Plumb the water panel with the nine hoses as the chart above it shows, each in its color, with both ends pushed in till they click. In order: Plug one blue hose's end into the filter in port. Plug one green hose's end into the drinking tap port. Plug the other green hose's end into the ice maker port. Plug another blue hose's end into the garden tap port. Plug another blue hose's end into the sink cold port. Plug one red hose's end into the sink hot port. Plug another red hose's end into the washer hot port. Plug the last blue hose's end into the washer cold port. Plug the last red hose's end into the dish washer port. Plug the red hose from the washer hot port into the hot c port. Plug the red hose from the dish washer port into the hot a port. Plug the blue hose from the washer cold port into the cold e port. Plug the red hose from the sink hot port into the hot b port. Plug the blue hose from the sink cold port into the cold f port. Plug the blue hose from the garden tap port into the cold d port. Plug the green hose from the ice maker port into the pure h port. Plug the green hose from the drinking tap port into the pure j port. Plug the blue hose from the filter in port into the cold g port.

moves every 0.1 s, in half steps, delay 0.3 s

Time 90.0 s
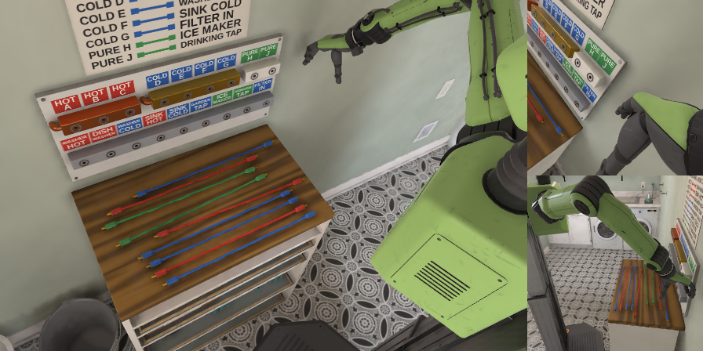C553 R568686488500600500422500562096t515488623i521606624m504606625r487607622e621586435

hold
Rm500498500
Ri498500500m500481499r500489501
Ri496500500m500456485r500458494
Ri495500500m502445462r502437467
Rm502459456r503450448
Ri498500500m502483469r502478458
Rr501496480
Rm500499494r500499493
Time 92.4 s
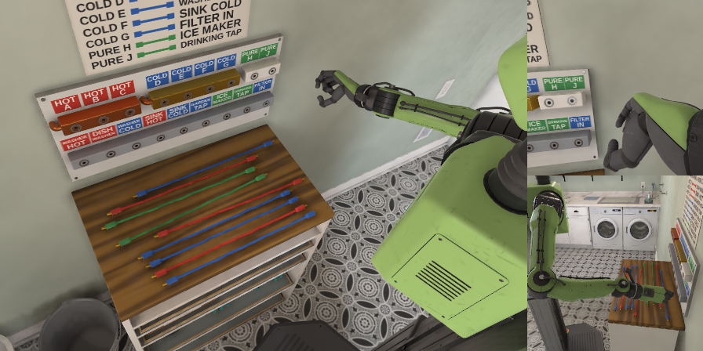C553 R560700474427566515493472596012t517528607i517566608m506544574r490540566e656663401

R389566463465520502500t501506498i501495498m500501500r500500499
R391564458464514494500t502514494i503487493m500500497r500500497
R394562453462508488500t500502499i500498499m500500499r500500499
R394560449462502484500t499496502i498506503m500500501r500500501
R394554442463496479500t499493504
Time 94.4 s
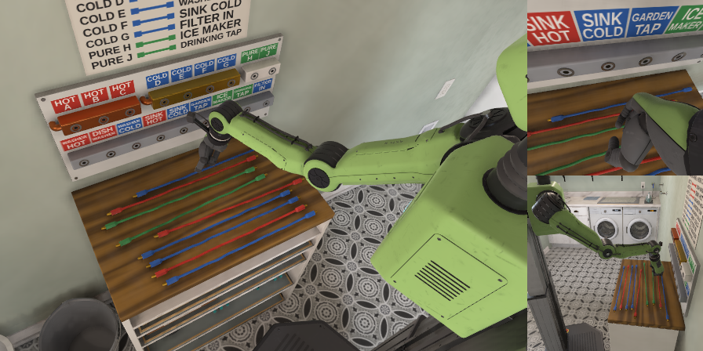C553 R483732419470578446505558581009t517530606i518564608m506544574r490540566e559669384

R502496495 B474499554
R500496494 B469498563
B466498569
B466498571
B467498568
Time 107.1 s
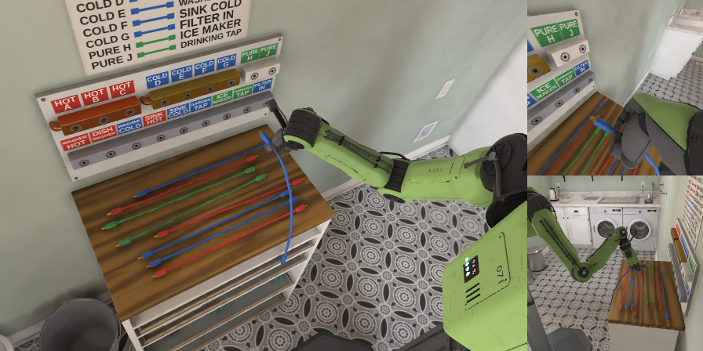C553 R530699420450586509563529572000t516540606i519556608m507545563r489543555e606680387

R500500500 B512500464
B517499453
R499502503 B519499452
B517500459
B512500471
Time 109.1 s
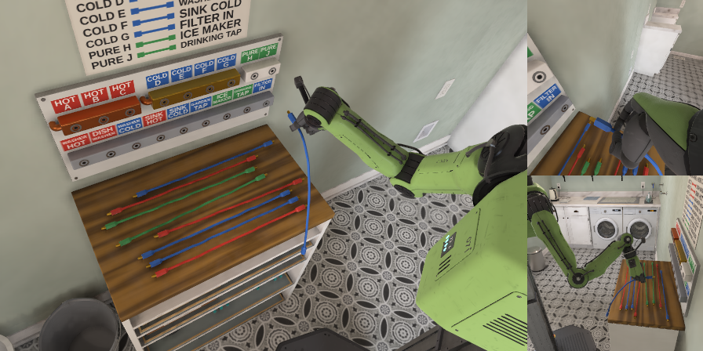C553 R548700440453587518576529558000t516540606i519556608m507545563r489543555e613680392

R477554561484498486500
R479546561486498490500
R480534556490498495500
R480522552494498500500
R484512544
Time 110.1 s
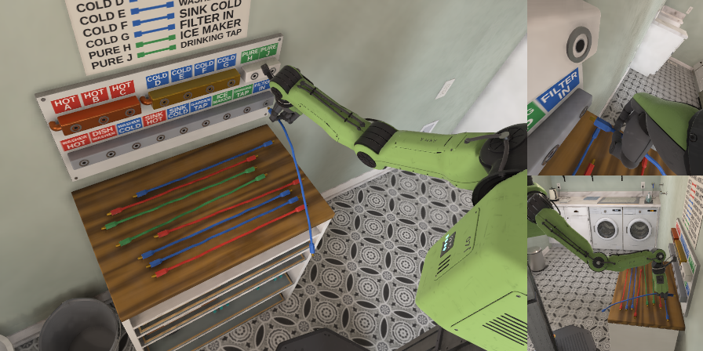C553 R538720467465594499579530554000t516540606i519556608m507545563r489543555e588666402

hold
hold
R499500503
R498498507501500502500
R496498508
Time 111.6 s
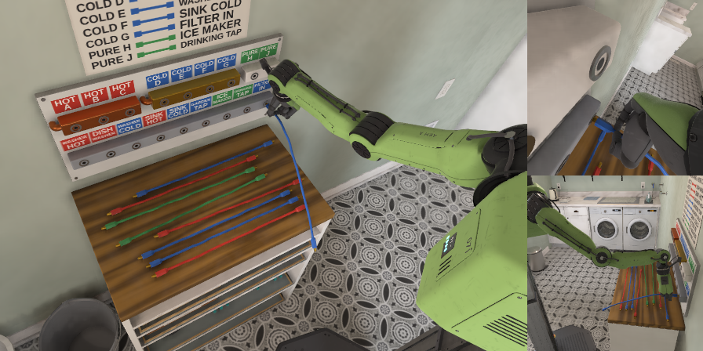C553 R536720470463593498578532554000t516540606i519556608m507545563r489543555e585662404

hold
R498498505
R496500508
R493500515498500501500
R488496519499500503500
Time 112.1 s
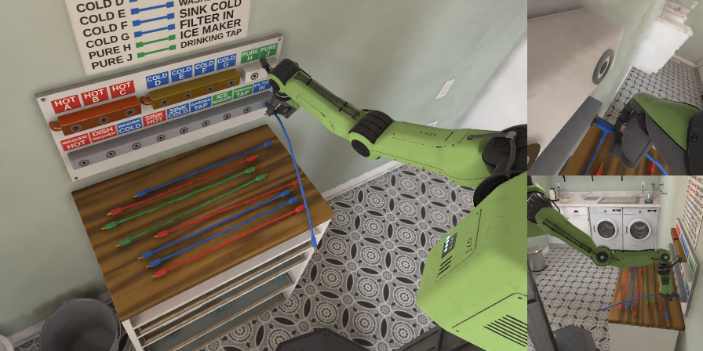C553 R536720471463593498578532554000t516540606i519556608m507545563r489543555e585661404

R485492523499500504500
R482492526499500504500
R482492528i506477482
R484492525499498504500t506523482
R485492524t505523483i505478483
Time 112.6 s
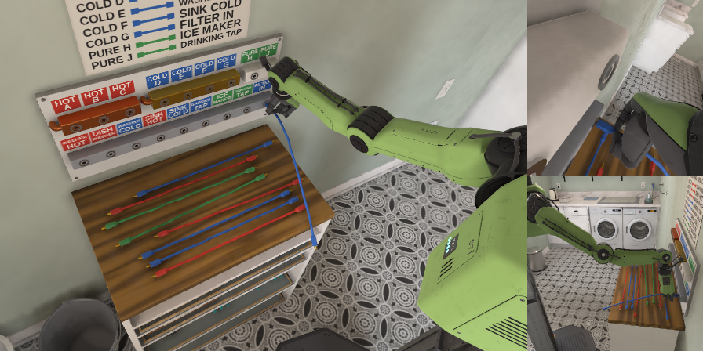C553 R535720472461592497578534553000t516541606i519556608m507545563r489543555e581657406

R486496526t505520485i505480485
R486498526t504518488i504482488m500500501r500500501
Rt504516489i504483489m500499502
Rt504517489r501499502
Rt504516489
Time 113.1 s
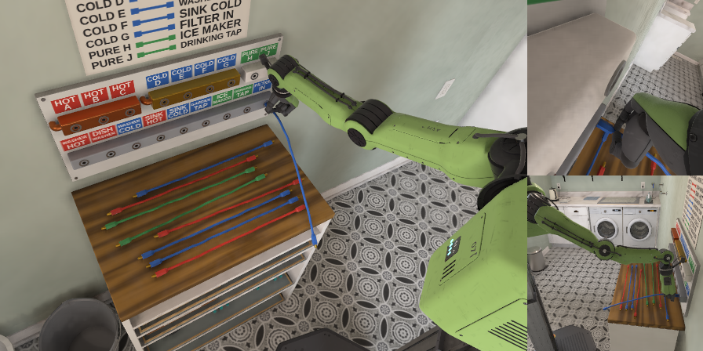C553 R535720473461592496578535552000t516541606i519556608m507545563r489543555e580655406

R487496524m500500501
R495498510504498499500t504517489r500500501
R505500496505498496500t504516490i504484490m500500501
R506502494t503510493i502489493m500500502r500499502
Rt502499498i500500497r500499505
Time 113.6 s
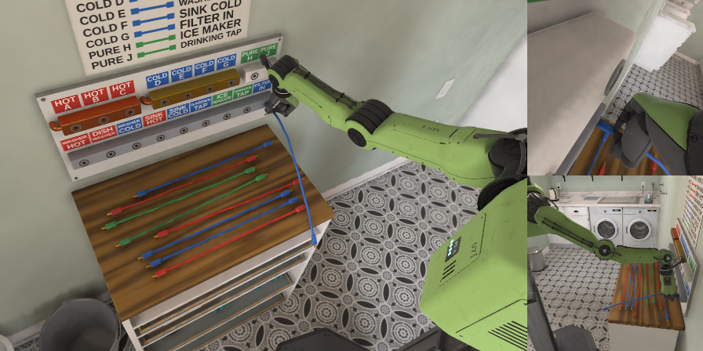C553 R535720473461592496578535552000t516540606i518556608m507544565r490542557e581657405

R501498497500500500500t501491500i499507499m500499507r500499506
Rt501490501i499508500m500500505r500499506
Rt501491501i499507501m500501504
Rt501496501i500503501m500500502
R500500500t500499500m500500502
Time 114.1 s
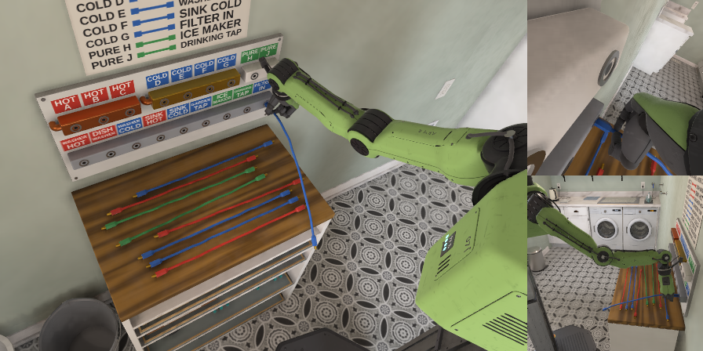C553 R535720472462593499578532554002t517535605i518560607m507543570r490541563e584661404

R500496500m500499502
R504488499t500501500i500499500
R508478499501500497500
R515468499502502495500
R517460500502502495500
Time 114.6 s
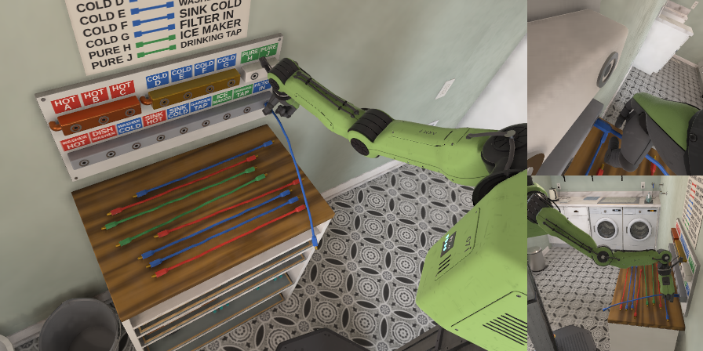C553 R535720472463593498578532554010t517529606i518565608m507543574r490540566e585661404

R517458500502500495500
R515464499501500496500
R508478499
R503492501
R500498500500500500500
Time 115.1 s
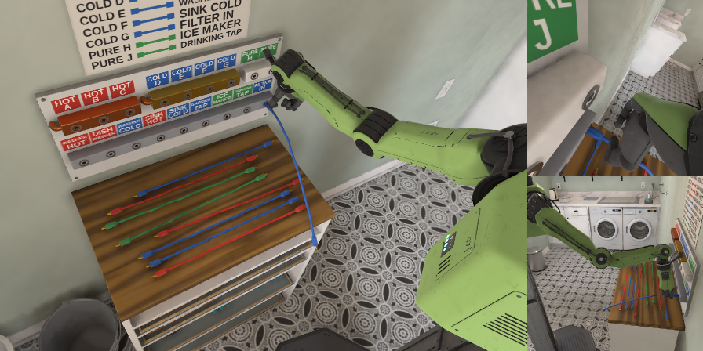C553 R540711472466594501579528554009t518530606i518564608m507543574r490540566e589662405

hold
hold
R485494469497492499500
R465490438494482500500
R441508419490472502500
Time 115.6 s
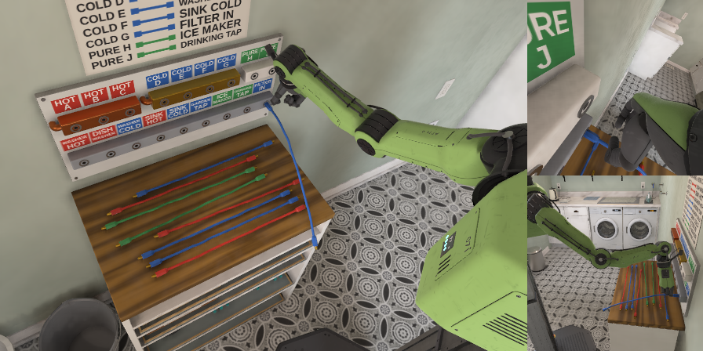C553 R540709472467594501580528553009t518530606i518564608m507543574r490540566e589662406

R422528413486464503500
R412538410484460504500
R412536410484458504500
R414534408485458505500
R417532405488458507500
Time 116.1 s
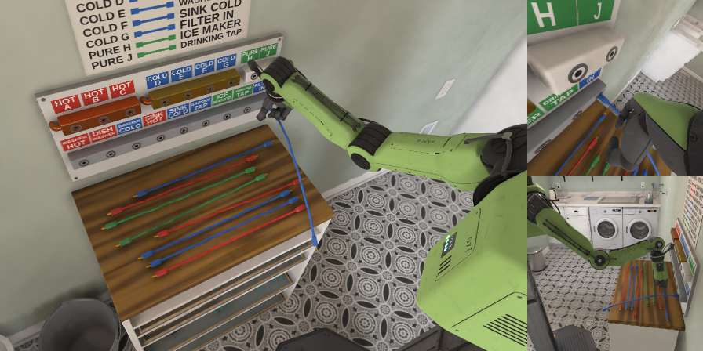C553 R525712451468593483563535570009t518530606i518564608m507543574r490540566e583668397

R417532400489458510500
R418530398491458510500
R422526396491460512500
R424524396491460512500
R427522392494460513500
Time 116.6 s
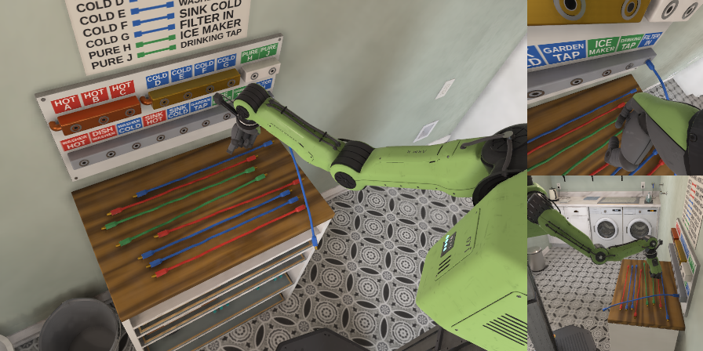C553 R503721425473588460529547583009t518530606i518564608m507543574r490540566e572670384

R431518391495460515500
R441514402496466512500
R454508421497474510500
R476504456498486507500
R492502484
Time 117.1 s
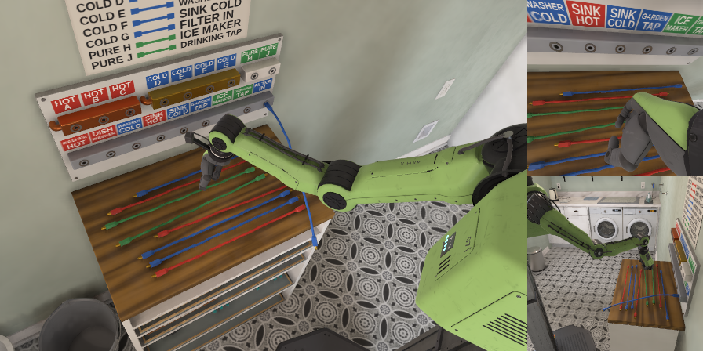C553 R485726397481583447493553585009t518530606i518564608m507543574r490540566e564670370

hold
R500500500500500500500
hold
B501500501
B509500509
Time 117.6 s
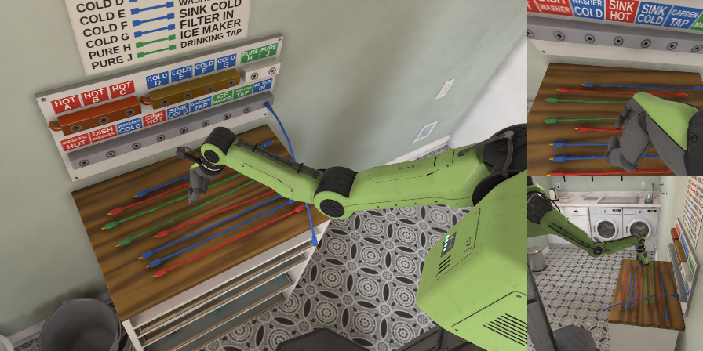C553 R482727391482582445486553583009t518530606i518564608m507543574r490540566e563670367

B524501524
R494502500 B539501541
B549502549
B551502551
B544502545
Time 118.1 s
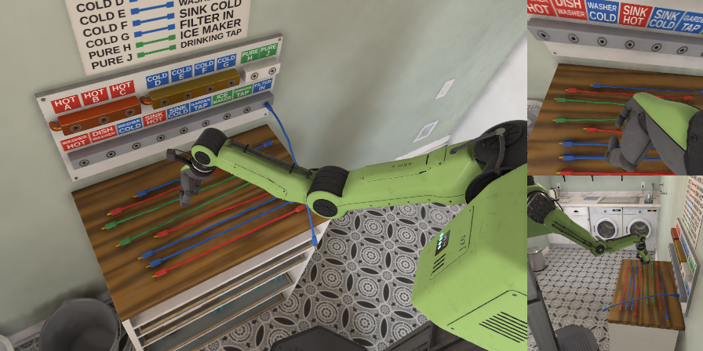C553 R469726386485581444480553583009t518530606i518564608m507543574r490540566e550670368

B531501532
B515501515
R513492502
hold
hold
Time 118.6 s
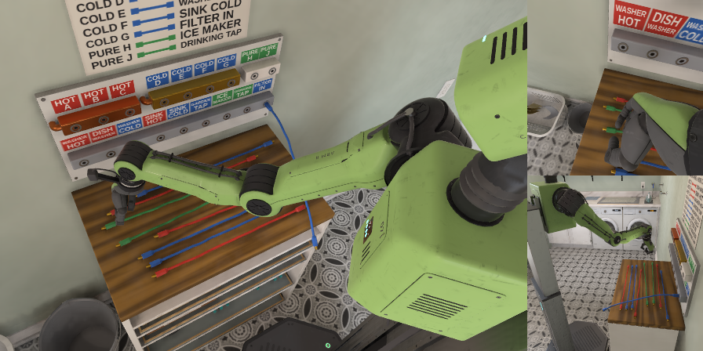C553 R438727372494582442470553579009t518530606i518564608m507543574r490540566e523670365

hold
R495504498
hold
hold
hold
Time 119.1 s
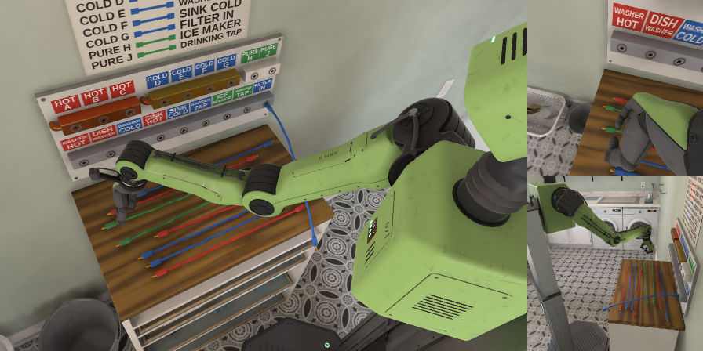C553 R439727373493582443470553579009t518530606i518564608m507543574r490540566e524670365

hold
R500526506510478516500
R503552509523456530500
R513560512530450536500
R517554511534452537500
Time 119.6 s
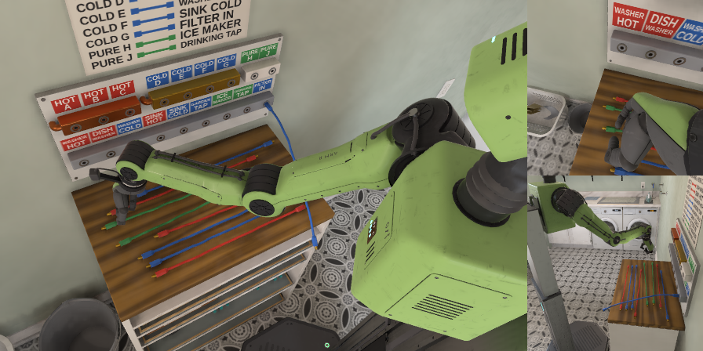C553 R439729373493583445463550579009t518530606i518564608m507543574r490540566e525672365

R520554510538452535500
R520556508539458531500
R515564507529472521500
R510570503515486512500
R504546501506496504500
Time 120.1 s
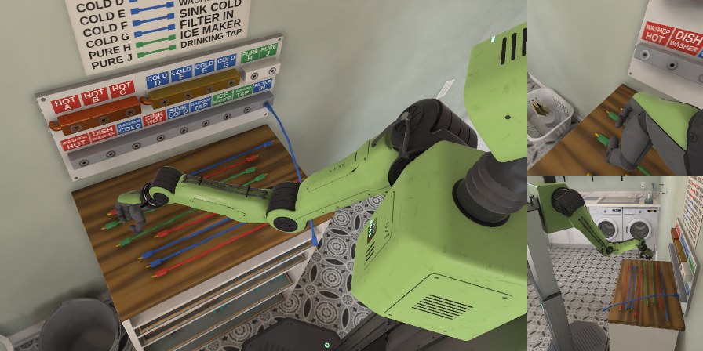C553 R443744377485594469422508562009t518530606i518564608m507543574r490540566e541683363

hold
R501500502
hold
hold
hold
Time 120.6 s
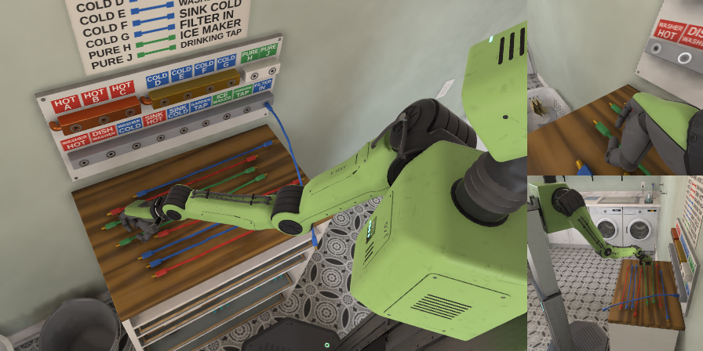C553 R444754378482595475418500557009t518530606i518564608m507543574r490540566e541683363

R497514499
R496526499
R496528499
R500526500
R500520500
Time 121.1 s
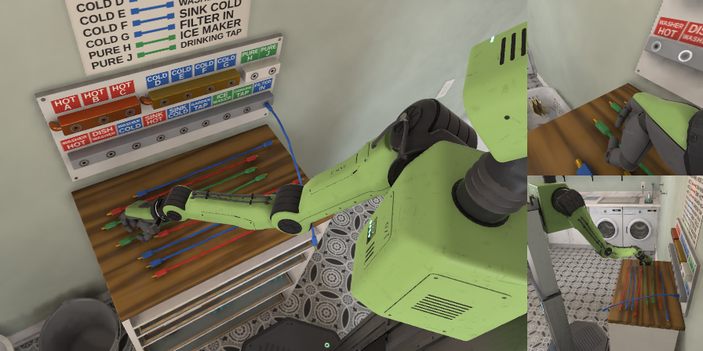C553 R444757378482595474418500557009t518530606i518564608m507543574r490540566e539682363

R502514499
R500506500
hold
hold
Rt499503500i500496500
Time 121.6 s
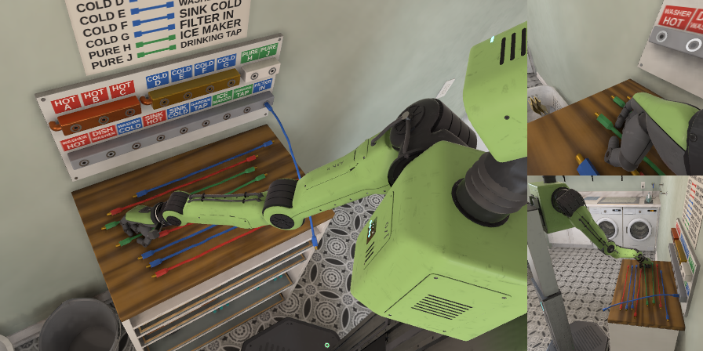C553 R444761378482595474418500557008t518530606i518564608m507543574r490540566e536680364

Rt500504500i501495500
R502498499i501495500
R502490499t500503500i501495500
R500476500t500502500i500495500
R500464500t500502500i500495500
R502460499t500502500i500495500
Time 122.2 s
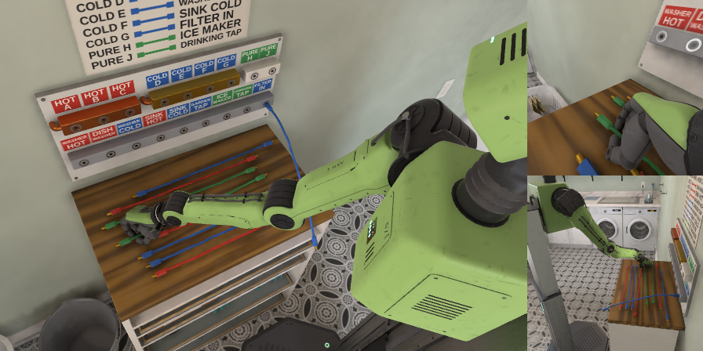C553 R444760378482595474418500557002t518534606i519558608m507543574r490540566e537681364

R499458498t500503500i501495499
R499474498t500503500i501497499
R499490498500500500500t500503500i500499500
Rt500504500
Rt500505500
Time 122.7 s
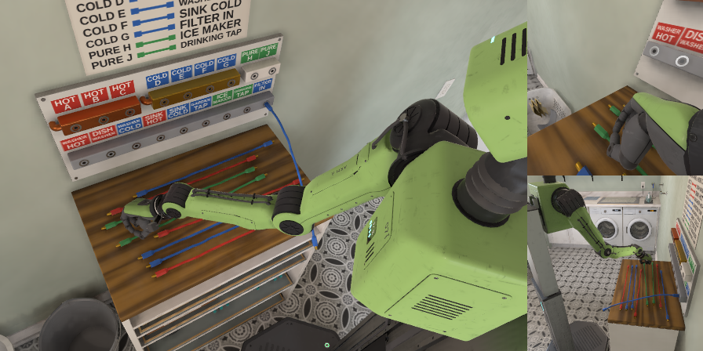C553 R444751378482595474418500557000t518538607i520551608m507543574r490540566e542684363

R500504500t500504497i501496497
R500520500t500502498i500497498m500500497r500500497
R500536500
R498546501i500497499m500500497r500500497
R498542501m500500497r500501498
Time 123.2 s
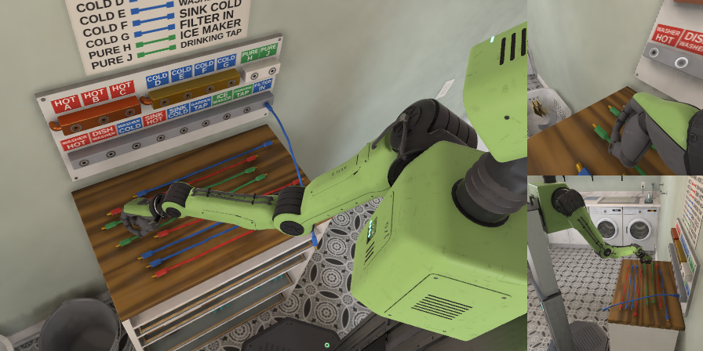C553 R444752378482595474418500557000t517540606i519551608m507543573r490540565e541684363

R500526500r500501498
Rt501507497i501494497
R502508499t502516491i503486491r500500499
Rt504524483i505480483m500501498r500501498
Rt504524482i505479482m500500497r500500497
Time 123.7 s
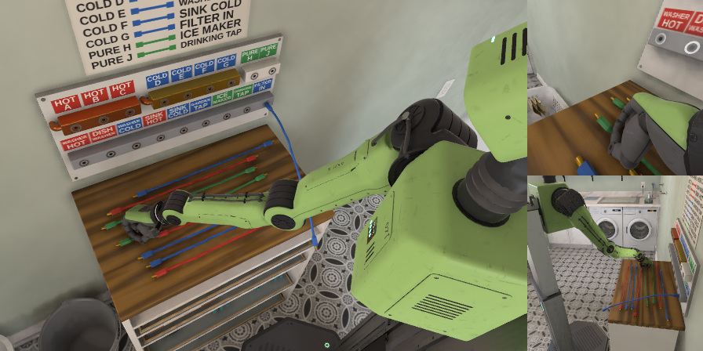C553 R444760378482595475418499557000t517539606i519550607m507543569r490541561e537680364

R498502501500500500500t504525482i505479481m500500497r500501497
Rm500500497r500501497
hold
Rm500501498
hold
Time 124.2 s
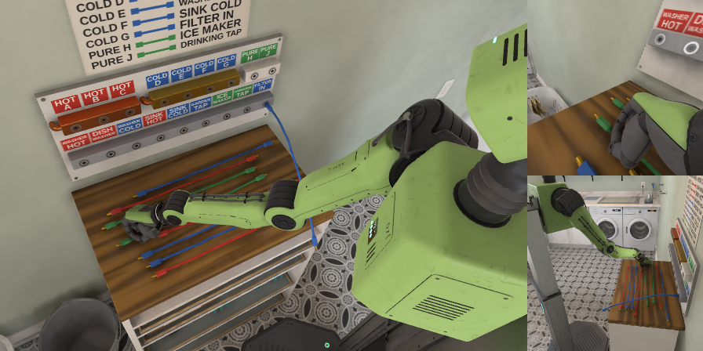C553 R444760378481595475418499557000t517541606i520549607m507544565r490542557e537681364

R498500501
Rr500501499
R500502500
Rt505524481
R500500500
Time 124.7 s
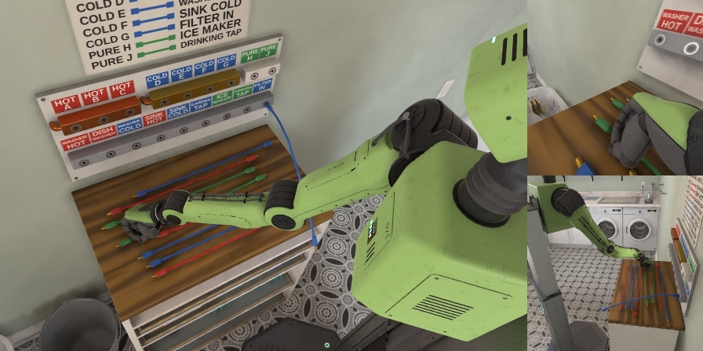C553 R443759378482595475418499557000t517541606i520549607m507545563r490543556e537681364

Rm500501499
hold
hold
hold
Rt504519486i504484485m500499502r500499502
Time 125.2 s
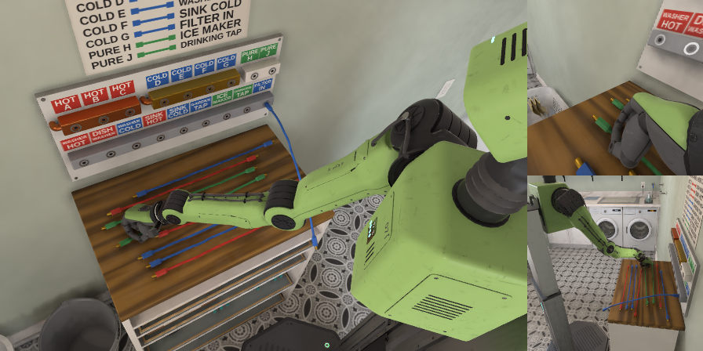C553 R443759378482595475418499557000t517541606i520549607m507545562r490544556e537681364

Rt501504495i500500495m499499506r500499505
Rt500490500i498514500m499498508r500497507
Rt500486502i498517501r500499506
Ri498516502m500500503r500499505
Rt500494501i499510502m500500502r500499504
Ri499506501m500500504
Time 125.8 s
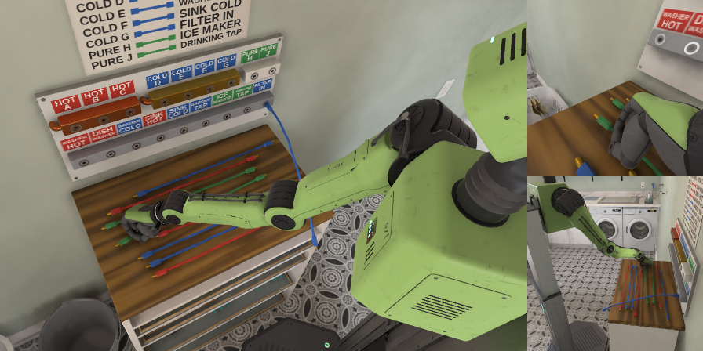C553 R443759378482595475418500557003t517534606i518560606m506543570r490541562e537681364

Rt500499499
hold
Ri499501501
hold
Ri500500501
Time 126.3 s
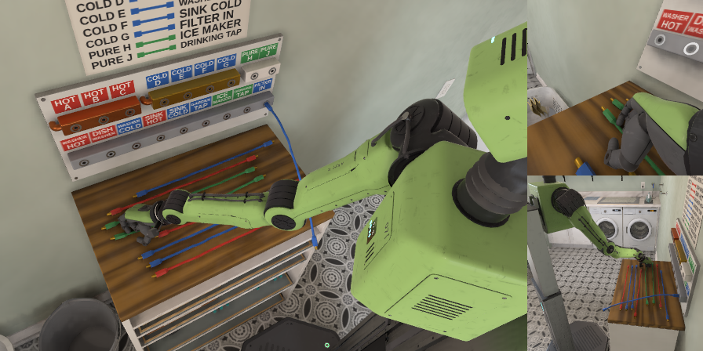C553 R443759378482595475418499557014t517527606i517569607m506543574r490540566e537681364

Rt500502500i500499501
R502484499t500504500i500496500
R504466499499500498500i500495500
R505468496t500499500i500498499
R501484497t500506498i501493497m500500498r500500498
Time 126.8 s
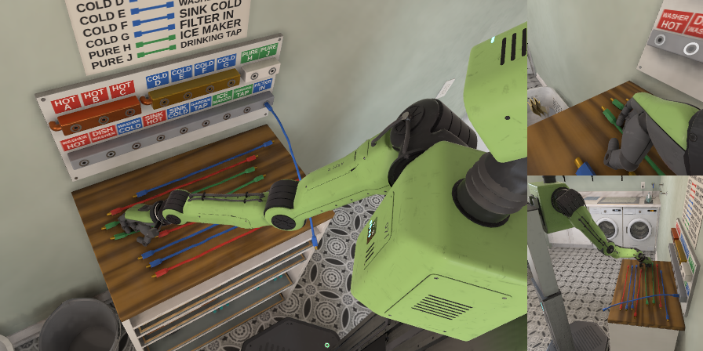C553 R443758378482595475418499557012t517529606i517568608m506543574r490540566e538681364

Rt501500500i500499500m500501500r500500499
Rt501504498i501494498m500500499r500500499
Rt500498501i500501501m500500501r500500501
Ri500501501
R495504504i500501501
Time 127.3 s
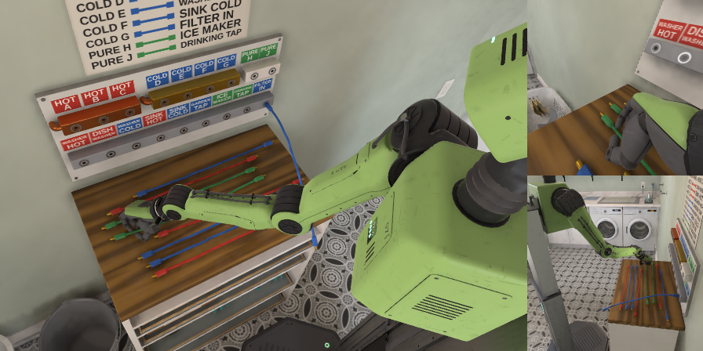C553 R444754378483595474418500557006t518532605i518562607m506544573r490540565e541683363

R482516515500502500500t500502499i500497499m500500499r500500499
R477526519t500501500i500499500m500501500r499500500
R484528514500502500500m500500501r500500501
R496522506t500492503i499508501m500500501r500500501
Rt499487501i498514500
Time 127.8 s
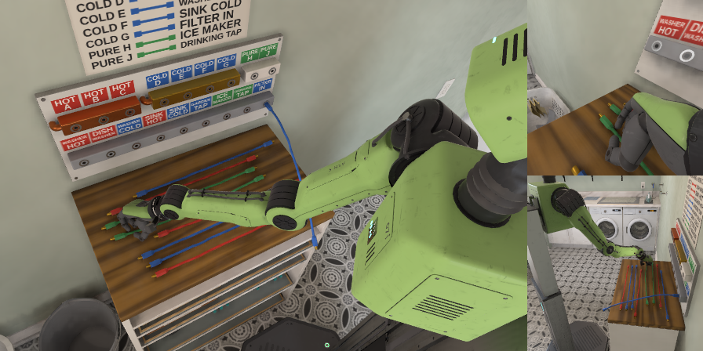C553 R441757380482595475418500558005t518532605i518561607m506543573r490540565e534679365

Rt499488501
Rt499492500
Rt499497499
hold
R500498500
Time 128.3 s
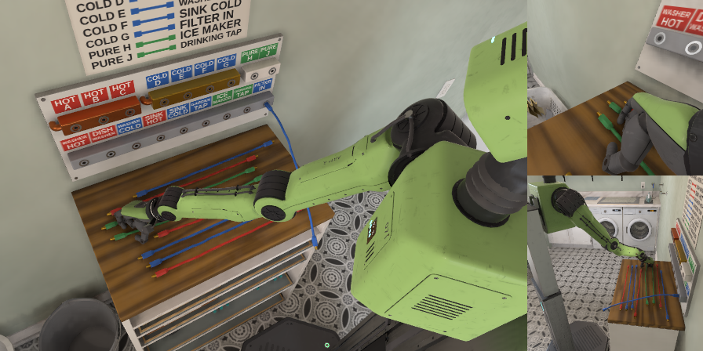C553 R441760381482595475419500558025t517519607i516575607m506543574r490540566e531676367

R502488499
R502482499
hold
hold
hold
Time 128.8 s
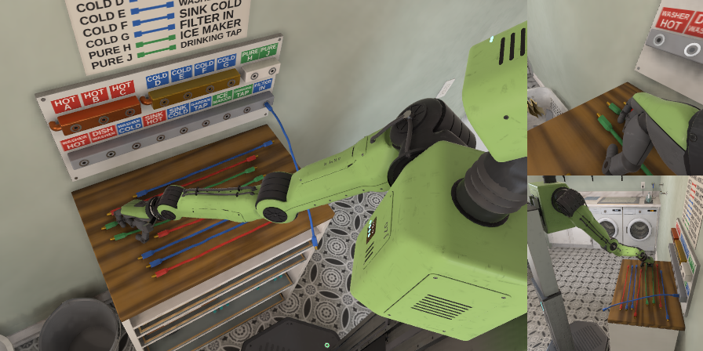C553 R441758381482595475419500558026t516518606i516576607m506543574r490540566e533678366

Rt501506500i501494500
R499498498t501510500i501493500
Rt501508499i501492498m500500498r500500498
Rt500501500i500496500m500501500r500500499
Rt500503500i500496501m500500501
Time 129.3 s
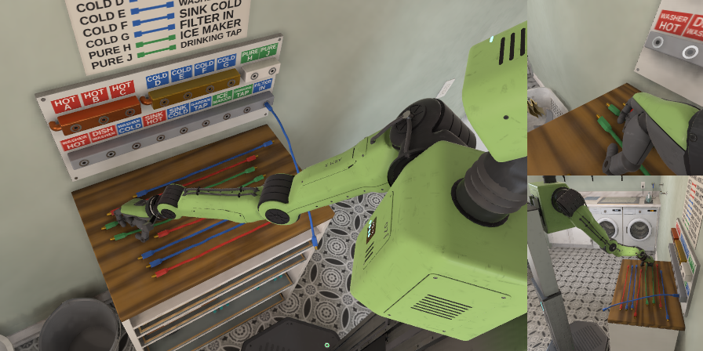C553 R441757381482595475419500558019t517523606i517571607m506543574r490540566e534678366

Rt500499501m500500501r500500501
Rt500502500
Rt500501499i500497499
R500500500t501510496i502489495m500500498r500501498
Rt501500500i500499500m500500501r500501500
R500504500t500499501m500500501r500500501
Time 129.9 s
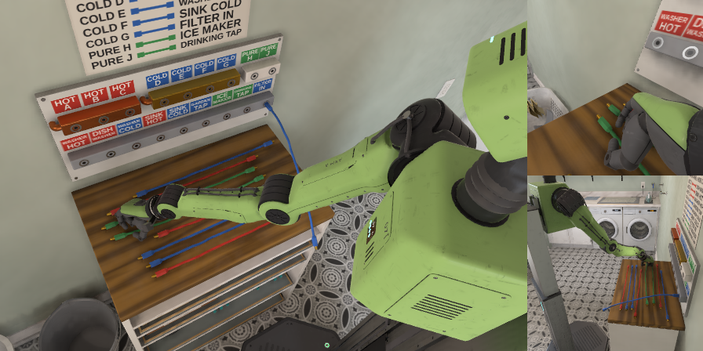C553 R441757380482595475419500558012t517528606i517565608m506543574r490540566e534678366

R500516500t500497502
R500522500
R498518501i500501500
R500510500
hold
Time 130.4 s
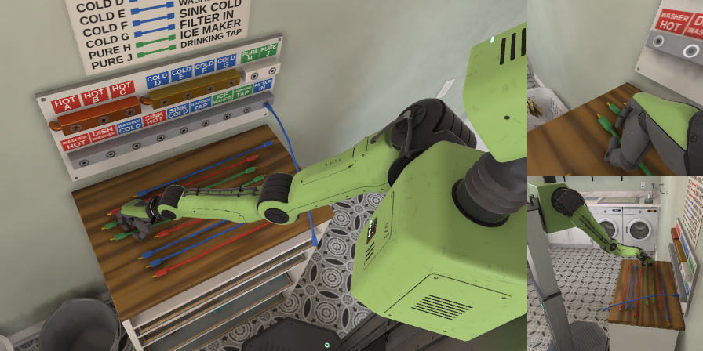C553 R441759380482595475419500558009t517530606i518563608m506543575r490540566e531676367

R503504501
Rt500504500i501495500
hold
hold
Ri500495500
